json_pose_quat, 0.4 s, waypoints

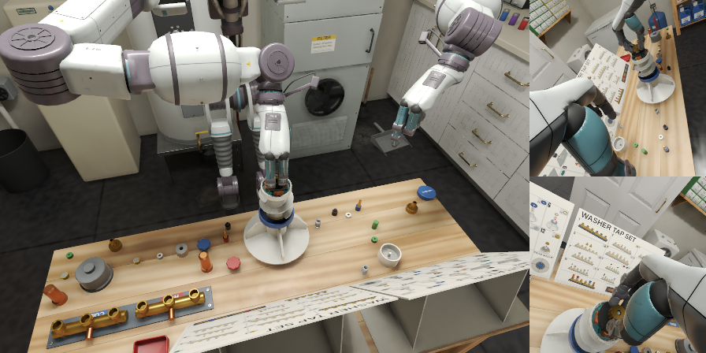R 554 7 288, 0 0 -100, 95 -31 0, 21, tips 22 36 153, 34 77 155, 9 78 154. L 527 360 330, 0 0 -100, -53 85 0, 56, tips 21 -6 153, 21 -110 155, 9 -54 92. Camera 1079 -138 835, -68 15 -72, 23 97 -2
{"right": {"position": [0.554, 0.007, 0.288], "rotation": [0.001, -0.810, -0.586, 0.000], "gripper": 0.021, "thumb": [0.022, 0.036, 0.153], "index": [0.034, 0.077, 0.155], "middle": [0.009, 0.078, 0.154]}, "left": {"position": [0.527, 0.360, 0.330], "rotation": [0.002, 0.273, -0.962, -0.001], "gripper": 0.056, "thumb": [0.021, -0.006, 0.153], "index": [0.021, -0.110, 0.155], "middle": [0.009, -0.054, 0.092]}}

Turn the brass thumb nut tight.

{"right": {"position": [0.554, 0.006, 0.289], "rotation": [0.002, -0.647, -0.763, -0.001], "gripper": 0.024, "thumb": [0.021, 0.035, 0.153], "index": [0.034, 0.079, 0.155], "middle": [0.009, 0.081, 0.154]}, "left": {"position": [0.527, 0.360, 0.331], "thumb": [0.021, -0.005, 0.153], "middle": [0.009, -0.054, 0.093]}}
